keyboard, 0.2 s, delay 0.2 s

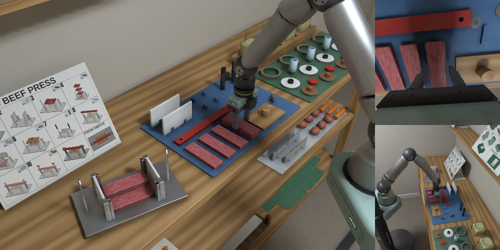R 183 845 1056, 1 100 -1, 70 0 71, 55. Base. Camera 892, -1 63 78, 100 1 0

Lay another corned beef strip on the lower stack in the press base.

> x14
